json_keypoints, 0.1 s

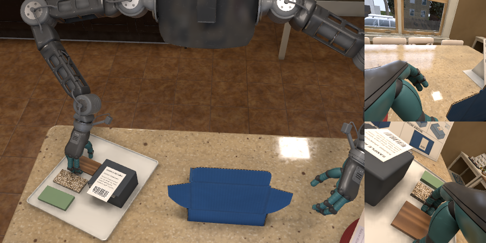R 411 -411 18, 2 0 -100, 92 -38 1, 56, tips 14 6 124, 24 77 125, 6 77 125, -10 40 66. L 609 327 212, 0 -64 -77, -100 1 0, 63, tips 15 -8 124, 24 -85 125, 7 -86 125, -10 -40 66. Base. Camera 1222 31 1150, -67 -7 -74, -8 100 -2
{"right": {"points": [408.6, -411.2, 137.7, 375.5, -396.4, 17.2, 445.6, -425.3, 18.3], "thumb": [14.4, 6.2, 123.6], "index": [23.5, 77.2, 125.3], "middle": [6.3, 77.1, 124.8], "ring": [-10.0, 40.4, 65.9]}, "left": {"points": [609.6, 404.3, 304.3, 568.1, 327.4, 212.2, 650.7, 327.0, 212.4], "thumb": [14.8, -7.9, 124.0], "index": [23.7, -85.4, 125.2], "middle": [6.7, -85.7, 125.2], "ring": [-9.8, -40.3, 66.1]}, "base": [0.0, 0.0, 0.000]}

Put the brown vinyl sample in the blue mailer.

{"right": {"points": [405.7, -410.0, 131.4, 380.2, -398.8, 10.9, 435.7, -421.8, 12.0], "thumb": [15.0, 9.6, 124.2], "index": [23.5, 72.3, 125.3], "middle": [6.3, 73.8, 125.7], "ring": [-10.0, 40.6, 66.2]}, "left": {"points": [609.2, 404.9, 304.4, 567.5, 328.1, 212.3, 650.2, 327.6, 212.5], "thumb": [14.9, -8.0, 124.0], "index": [23.6, -85.6, 125.2], "middle": [6.7, -85.9, 125.2], "ring": [-9.8, -40.1, 66.6]}, "base": [0.1, 0.0, 0.000]}
